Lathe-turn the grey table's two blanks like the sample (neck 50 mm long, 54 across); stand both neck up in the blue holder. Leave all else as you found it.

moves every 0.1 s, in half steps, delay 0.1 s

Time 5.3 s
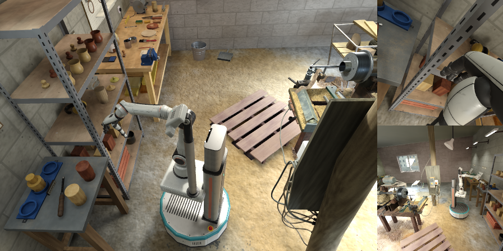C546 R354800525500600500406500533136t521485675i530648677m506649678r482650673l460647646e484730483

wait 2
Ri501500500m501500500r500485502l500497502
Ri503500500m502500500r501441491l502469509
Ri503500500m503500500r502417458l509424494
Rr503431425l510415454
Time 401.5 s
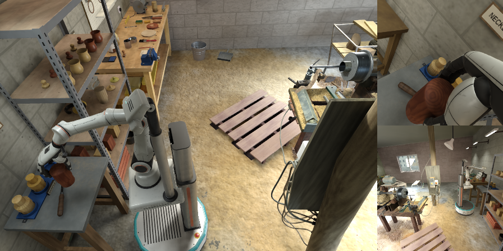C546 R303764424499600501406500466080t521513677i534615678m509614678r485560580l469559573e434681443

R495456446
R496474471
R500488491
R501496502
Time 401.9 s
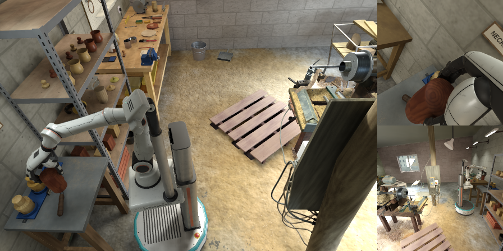C546 R302757413499600501407500464080t521513677i534615678m509614678r485560580l469559573e433681444

hold
hold
hold
B500500501
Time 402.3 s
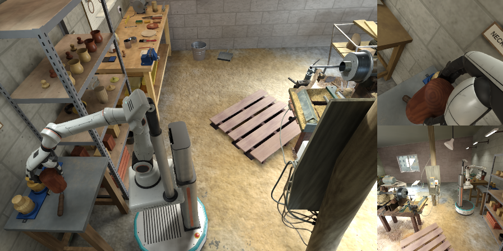C546 R302757414499600500407499464080t521513677i534615678m509614678r485560580l469559573e433681444

B498500505
B495499510
B493499515
B491499520
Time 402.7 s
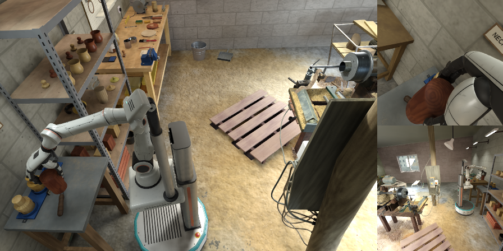C546 R303757411499600500407499462080t521513677i534615678m509614678r485560580l469559573e435681445

B489498525
B486497530
B484497535
B483497539
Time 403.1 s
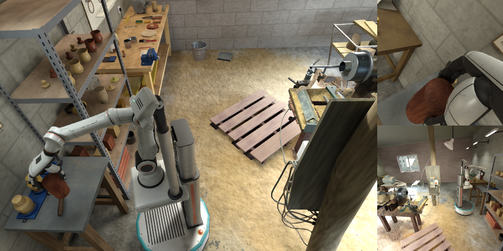C546 R310757404499600500410499456080t521513677i534615678m509614678r485560580l469559573e439681446

B481497544
B478496549
Rt503531497r500501499 B476496554
B475495556
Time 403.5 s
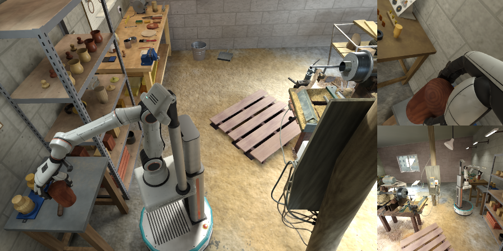C546 R327757389499600500418499443080t521513677i534615678m509614678r485560580l469559573e449681451

B473495561
B471494564
B470494568
R502496504498500501500 B469494571
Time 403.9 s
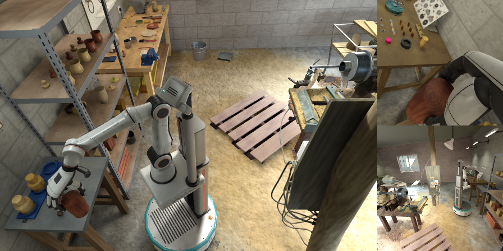C546 R348757376499600500428499430080t522513677i534615678m509614678r486561579l469559572e456681457

B468494572
B466493576
B465492578
B464492581
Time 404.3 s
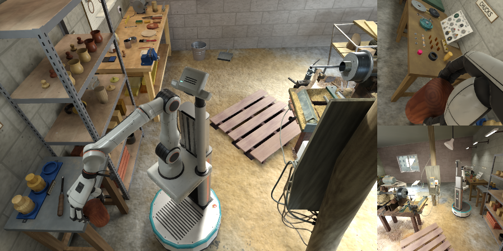C546 R383757364499600499448499414080t522513677i534615678m509614678r486561579l469559572e469681471

B464492582
B463492584
B463492586
B462492586
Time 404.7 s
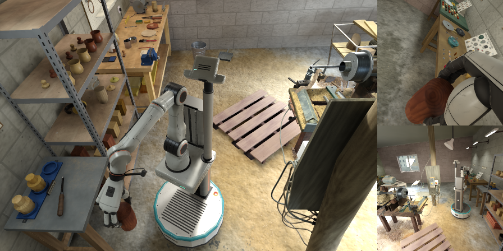C546 R419757360499600499471499404080t522513677i534615678m509614678r486561579l469559572e476681486

B462492585
B462492585
B463491585
B463491585
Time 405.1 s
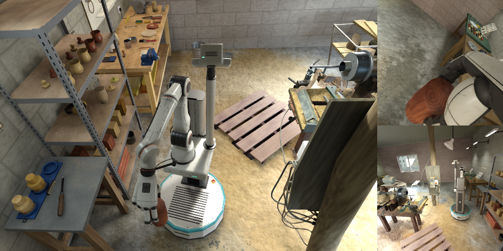C546 R457757367500600499497499400080t522513677i534615678m509614678r486561579l469559572e479681503

B463492585
B463493583
Rt501531496 B464493582
B465492579
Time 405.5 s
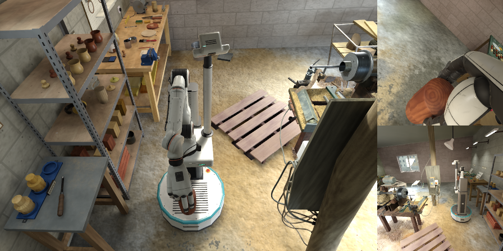C546 R492757383500600499523499403080t522513677i534615678m509614678r486561579l469559572e478681519

B466492578
B467493576
B468494573
B468494570
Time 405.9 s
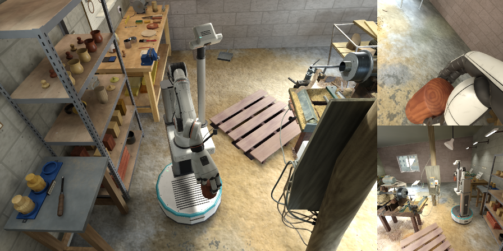C546 R518757404500600499545499411080t522513677i534615678m509614678r486561579l469559572e474681534

B470494567
B472494563
B474495560
B476495555
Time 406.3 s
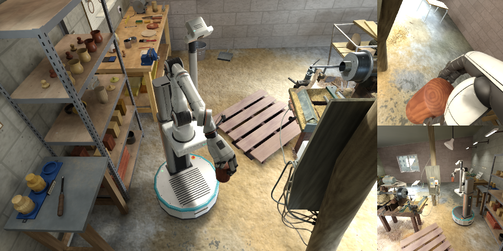C546 R537757427500600499562499422080t522513677i534615678m509614678r486561579l469559572e467681545

B477496551
B479496548
B481497543
B483497538
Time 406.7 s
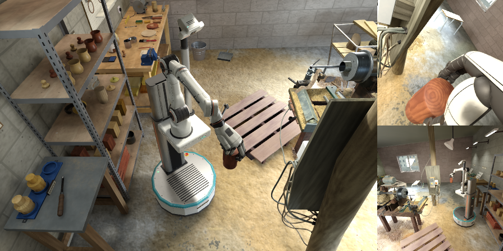C546 R547757447501600499573499432080t522513677i534615678m509614678r486561579l469559572e461681552

B485498533
B487498529
B489498524
B492498518
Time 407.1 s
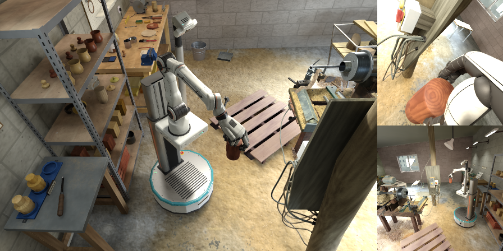C546 R552757459501600499579499439080t522513677i534615678m509614678r486561579l469559572e457681556

B494499513
B497500508
hold
hold
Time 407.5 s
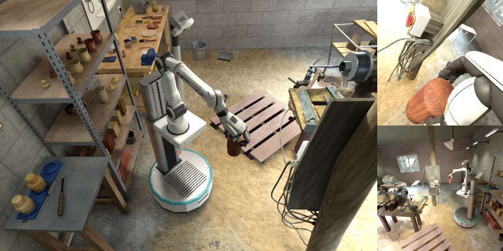C546 R554757465501600499582499442080t522513677i534615678m509614678r486561579l469559572e455681557

hold
hold
hold
B501500502
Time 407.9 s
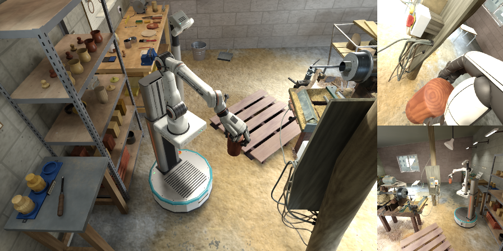C546 R554757465501600499582499442080t522513677i534615678m509614678r486561579l469559572e455681557

B505501507
B510502514
B515504522
B520505529
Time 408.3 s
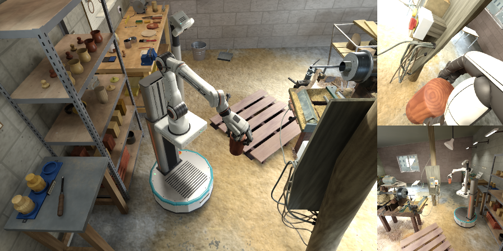C546 R561757467501600499584498446080t522513677i534615678m509614678r486561579l469559572e459681555

B525506536
B529507543
B533509550
B537510556
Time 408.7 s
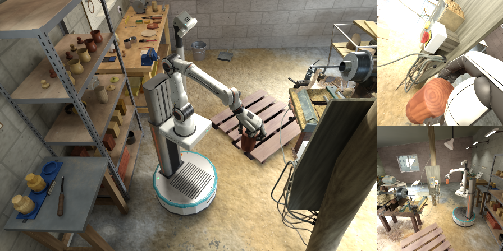C546 R583757475501600499590498457080t522513677i534615678m509614678r486561579l469559572e470681550

B540511560
Rt500531496 B543513565
B547514571
B550514575
